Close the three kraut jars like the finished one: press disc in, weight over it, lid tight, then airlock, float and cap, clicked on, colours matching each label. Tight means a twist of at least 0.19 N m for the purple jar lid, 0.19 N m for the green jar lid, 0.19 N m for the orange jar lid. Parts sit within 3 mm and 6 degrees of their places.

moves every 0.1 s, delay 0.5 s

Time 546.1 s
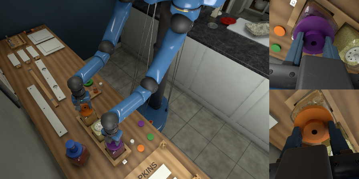C552 R430724383500600500595500531054e461668456 L477725332500600500411500545040e525681395

hold
hold
hold
hold
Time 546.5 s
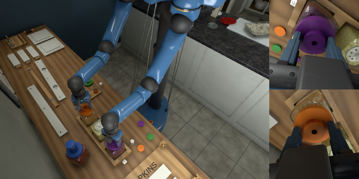C552 R430724383500600500595500531054e461668456 L478725332500600500411500546054e525681395

L500500501
L499500501
hold
L500499500
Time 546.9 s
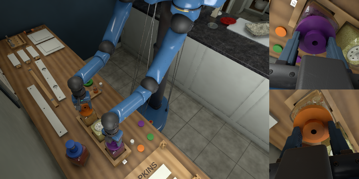C552 R430724383500600500595500531054e461668456 L478725332500600500412500547054e525681395

hold
R500498501 L500497500
R500487502 L500487500
R499478505500499500520 L499477502
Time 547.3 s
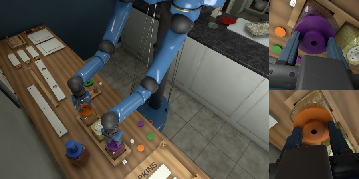C552 R430724383500600500595500531054e461668456 L477725332500600500412500547054e525681395

R494482518501495501500 L494474511496502503500
R488494532502490501500 L487477522492504506500
R484506544503485501500 L481489534493506505500
R482514551504481502500 L476499542495508503500
R480518553502480504500 L473505546497510502500
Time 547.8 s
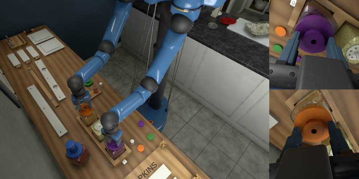C552 R430720383500600500595500531054e461669457 L477721332500600500412500547054e524680394

R480519554500479506500 L471506548498511501500
R480519555502478506500 L471506550499512501500
R480518555505478504500 L471506550499512500500
R480518555507479503500 L471506550499512500500
